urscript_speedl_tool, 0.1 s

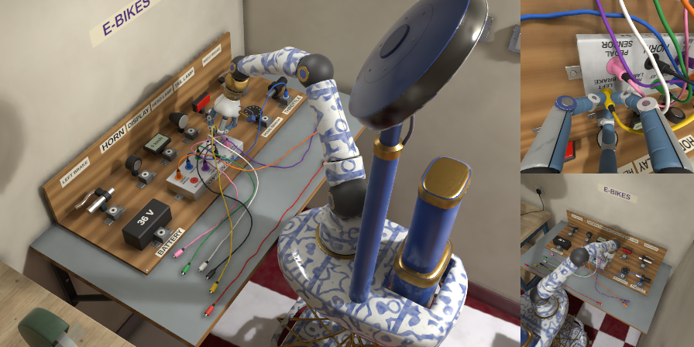R -153 1316 1450, -34 93 -17, -82 -37 -43, 8, tips 0 -10 144, 10 9 145, -10 8 146. Base. Camera 1387, -1 72 69, 100 1 0

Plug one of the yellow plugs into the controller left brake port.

speedl(in_tool([-0.003, 0.011, -0.051, 0.00, 0.00, 0.00]), a=5)
rq_move(230)
set_thumb([0.000, -0.040, 0.028])
set_index([0.029, 0.016, 0.031])
set_middle([-0.036, 0.022, 0.041])
set_base([0.000, 0.000, 0.00])
